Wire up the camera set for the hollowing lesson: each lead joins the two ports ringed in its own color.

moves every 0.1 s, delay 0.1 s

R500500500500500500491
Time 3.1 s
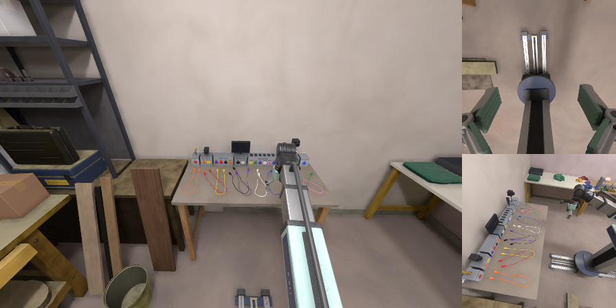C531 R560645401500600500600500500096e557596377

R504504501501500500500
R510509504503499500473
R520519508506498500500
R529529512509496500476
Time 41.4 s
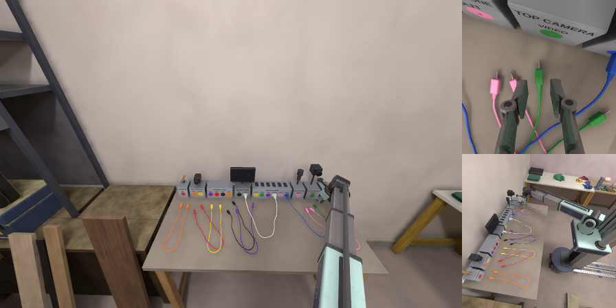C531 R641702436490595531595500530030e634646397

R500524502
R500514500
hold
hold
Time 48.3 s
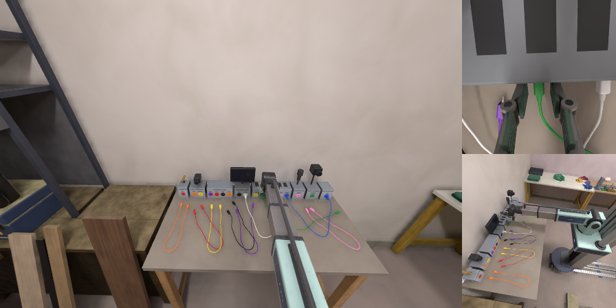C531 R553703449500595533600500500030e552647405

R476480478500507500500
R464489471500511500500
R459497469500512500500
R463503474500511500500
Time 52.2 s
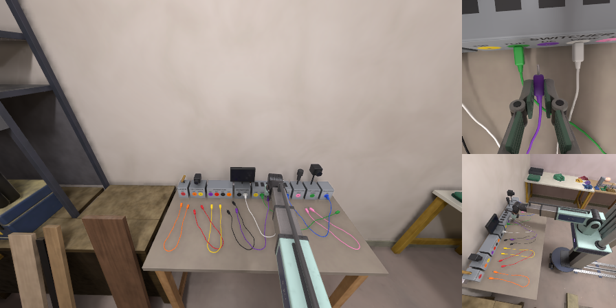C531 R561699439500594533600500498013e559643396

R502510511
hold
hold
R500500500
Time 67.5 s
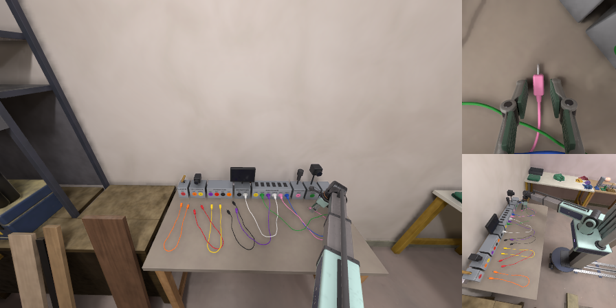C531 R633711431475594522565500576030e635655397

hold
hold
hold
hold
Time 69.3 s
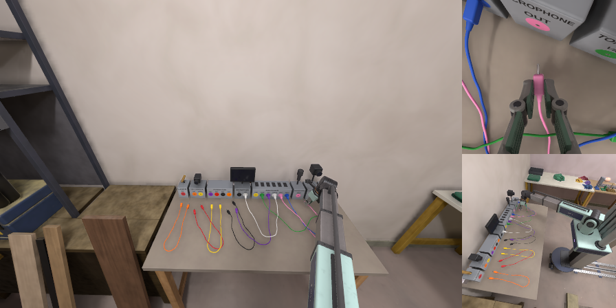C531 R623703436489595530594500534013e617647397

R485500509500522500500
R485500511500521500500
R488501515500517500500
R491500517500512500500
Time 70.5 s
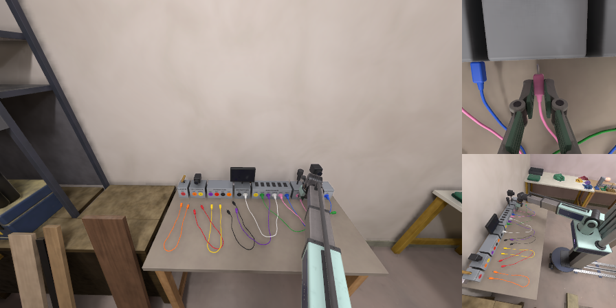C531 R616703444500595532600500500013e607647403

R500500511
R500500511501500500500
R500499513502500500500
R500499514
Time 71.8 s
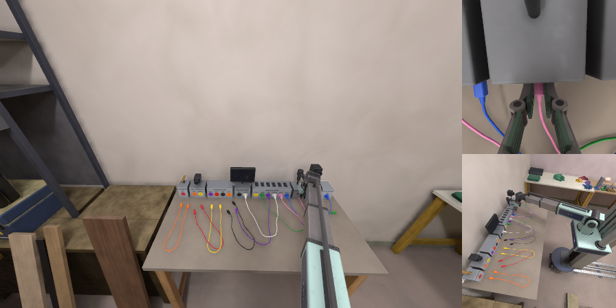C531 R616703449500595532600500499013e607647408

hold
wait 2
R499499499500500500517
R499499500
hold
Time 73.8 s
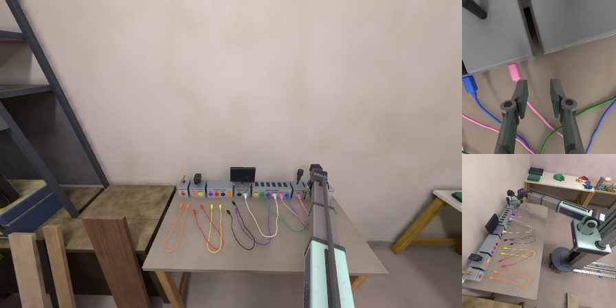C531 R626694442509595531596500473030e611640402

R528502486500523500500
R528502486500523500500
R529502486500524500500
R529502486500524500500
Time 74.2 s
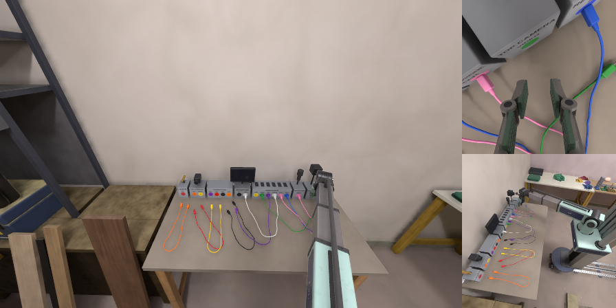C531 R636695438517595528585500448030e616640400

R529502486500523499500
R529502486500523499500
R529502486500523500500
R529502486500524500500
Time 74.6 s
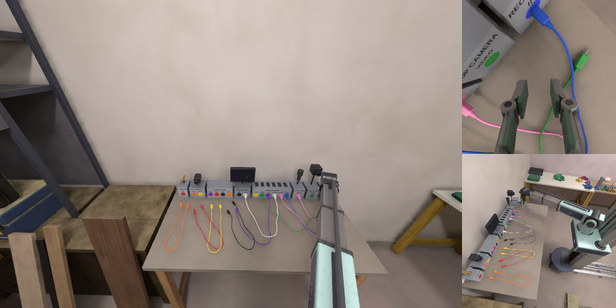C531 R648696432525595521564500423030e623641398

R529501486500523500500
R528501486500523500500
R528501486500522500500
R523502489500519500500
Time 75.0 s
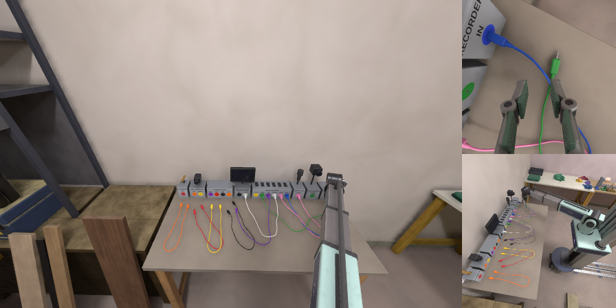C531 R657696428529595514543500410030e628641398

R517502491499514499500
R510501495499508499500
hold
R501499500500501500500
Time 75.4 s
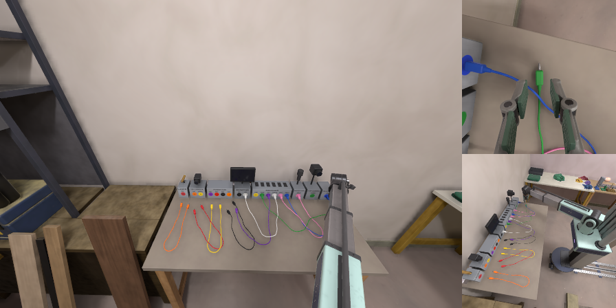C531 R663697425531595508525500403030e633642399

hold
hold
R492501498500500500494
R483502496
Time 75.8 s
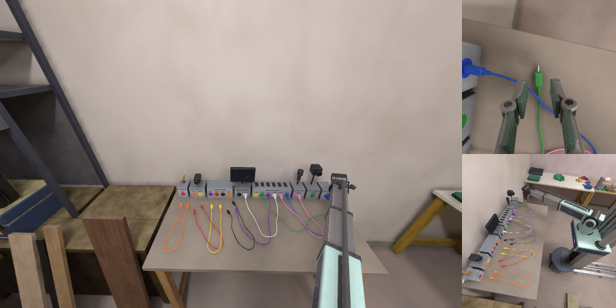C531 R664697425532595508524500403030e633642399

R468503493500501500500
R459504492
R456511492500501500500
R461519492500501500500
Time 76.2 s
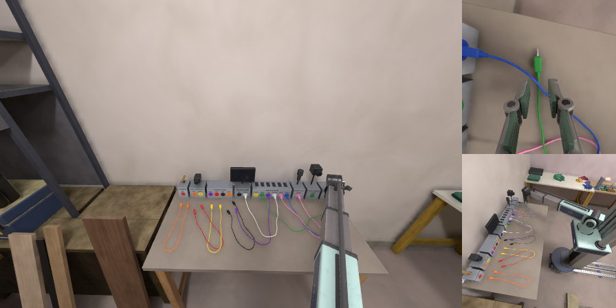C531 R655698423532595508524500403024e625643397

R475527495
R488530497
R498527500
R500522500
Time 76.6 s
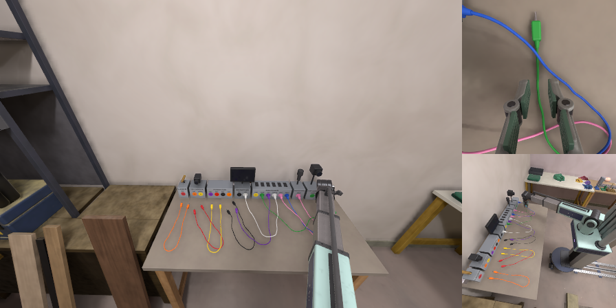C531 R645705421532594507523500403024e616649394

R500513500
R500506500
hold
R500500500500500500476
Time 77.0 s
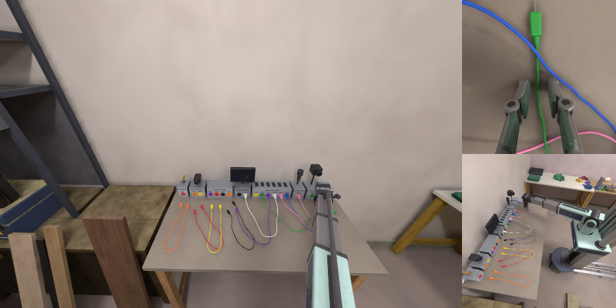C531 R645711421532595507523500403024e616654394

R500500500
hold
hold
hold
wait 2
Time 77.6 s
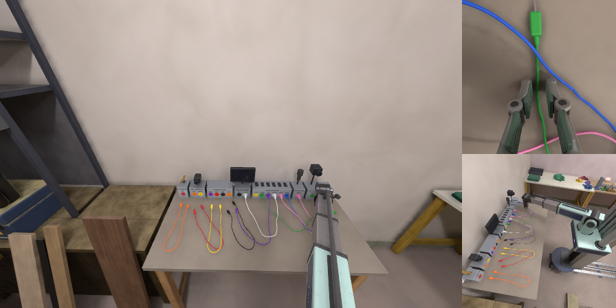C531 R645711421532595507523500403008e616654394

hold
hold
hold
R495499502500497500500
R489497504500492500500
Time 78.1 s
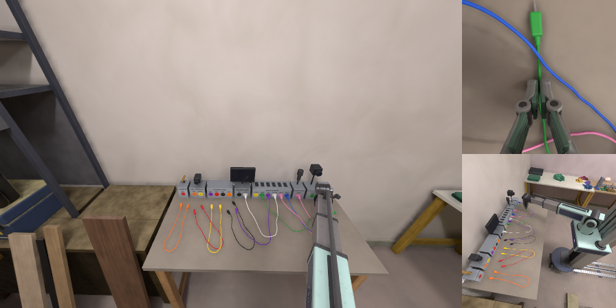C531 R645711421532595507523500403002e616654394

R479496506500486500500
R472496507500482500500
R466498506500479500500
R465500504500478500500
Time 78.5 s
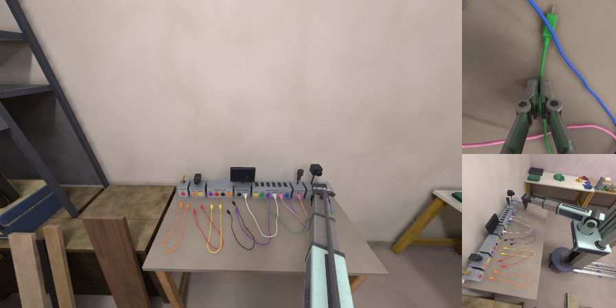C531 R636710423530594513542500409002e609653393

R469503501500481501500
R476504500500486501500
R486504499500492501500
R493502500500497500522
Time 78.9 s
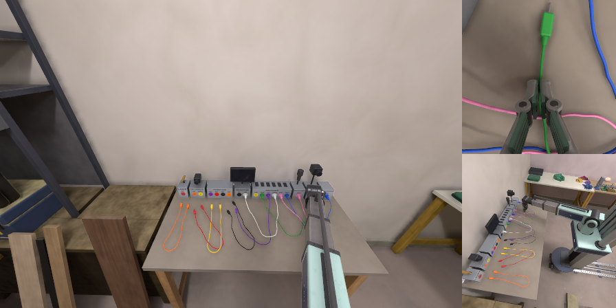C531 R627711423526595518557500418002e603654390

hold
R500500500500500500500
hold
hold
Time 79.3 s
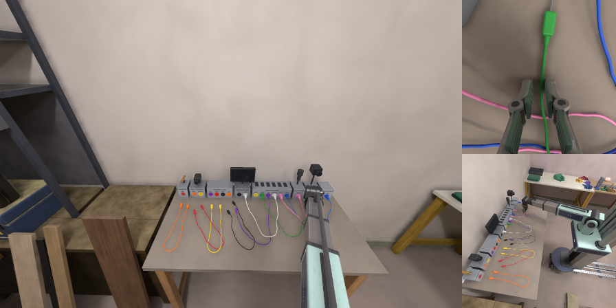C531 R626711423526595519559500419025e602654389

hold
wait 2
R501493501
R504485502
R510473505500501500500
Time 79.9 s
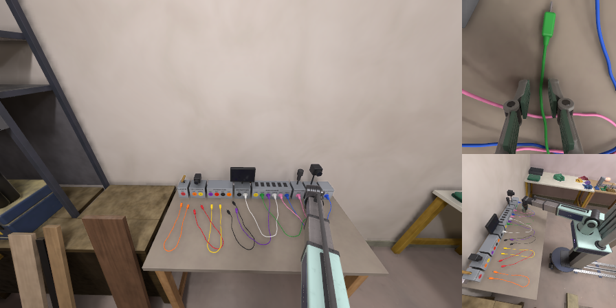C531 R626710423526595519559500419024e602654389

R518467508500503500504
R528469513500507500500
R535477516500509500506
R534486516500509500500
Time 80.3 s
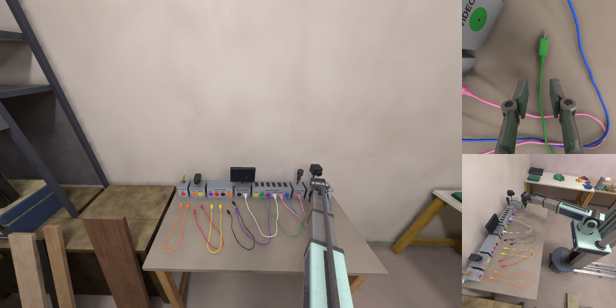C531 R635699427527595517553500415030e609644394

R526492512500507500500
R514496507
R506498502
R502499500500501499500
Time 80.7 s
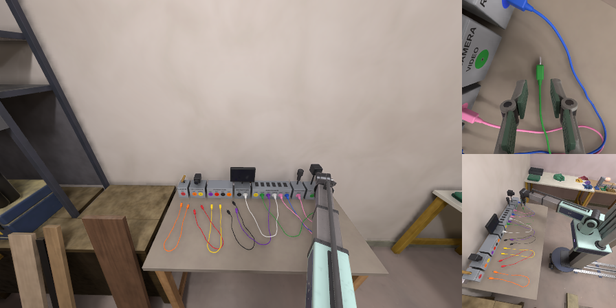C531 R641697430528595516548500412030e615642399

hold
R500500500
R500502500
R502509501
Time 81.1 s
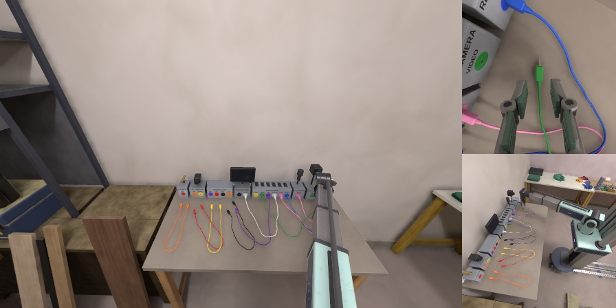C531 R641697430529595515548500412030e615642399

R504517502500501500500
R506527503
R506533503500502500500
R504532502
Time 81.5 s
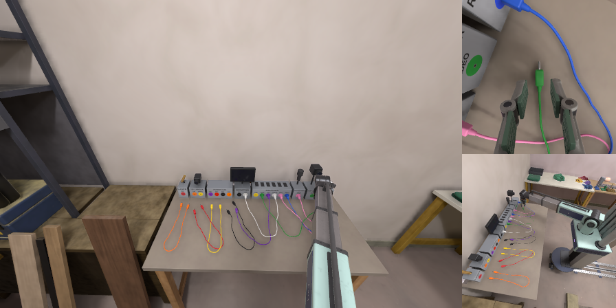C531 R643703431529595515547500412030e616646400

R502525501
R500514500
R500506500
R500501500
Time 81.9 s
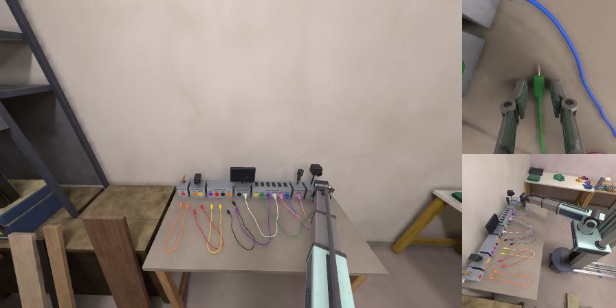C531 R644711431529595515546500411030e617654401

R500500500500500501470
hold
hold
hold
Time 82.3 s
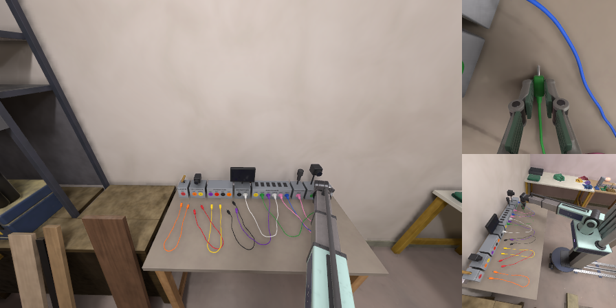C531 R644711431528595515546500411013e617654401

hold
hold
R500491500
R500483501500498499500
R499479502500492499500
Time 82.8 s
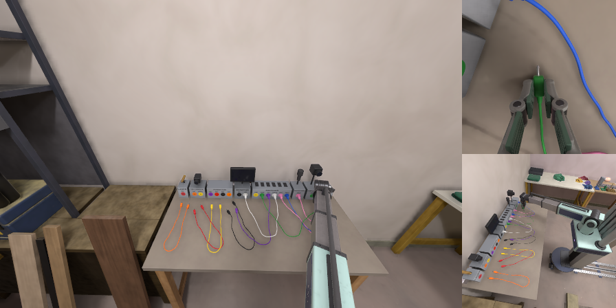C531 R644710431528595515546500411013e617654400

R498481504500485500500
R498487505500481500500
R498492506500479500500
R498495506500479500500
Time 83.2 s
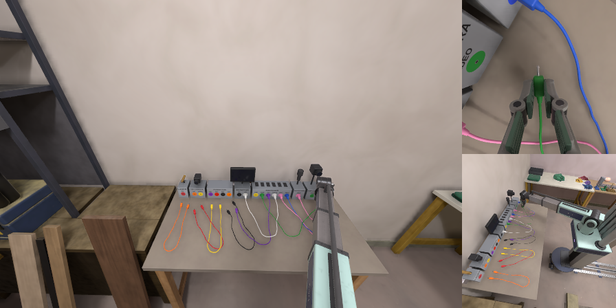C531 R643703433525595520563500422013e618648399

R498497506500478500500
R498498506501478500500
R498499506501479500500
R498500506500479500500
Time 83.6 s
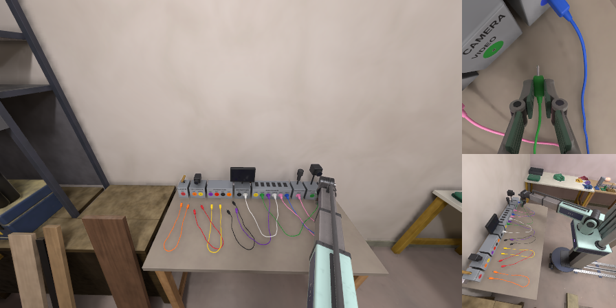C531 R642703435520595526579500439013e619647398

R499500506500479500500
R498501506500478500500
R498500506500479500500
R497500507500479500500
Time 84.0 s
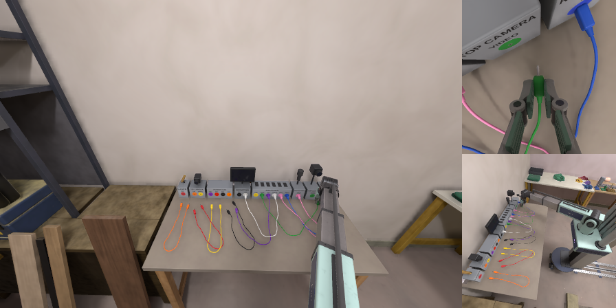C531 R642703437513594530592500461013e623647398

R498500508500479500500
R498501510500479500500
R499501511500480500500
R499501513500483500500
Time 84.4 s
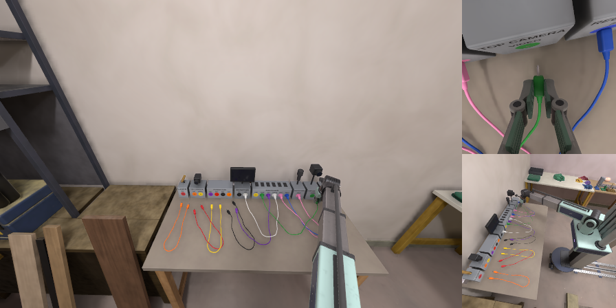C531 R641703440505594532599500486013e626647399

R499500513500488501500
R499500509500493500500
hold
R500500501
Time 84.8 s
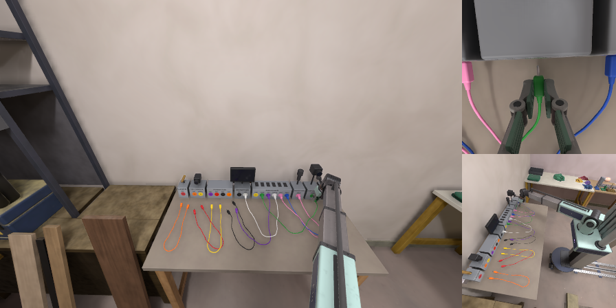C531 R640703444500595533600500500013e629647403

hold
hold
R500500502
R500499503
R500500506
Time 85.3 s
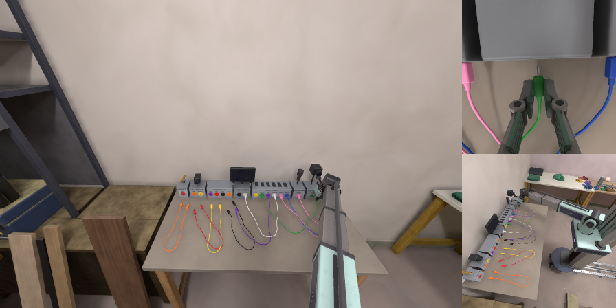C531 R640703444500594533600500500013e629647403

R500500507
R500500508
R500500508
R500500506
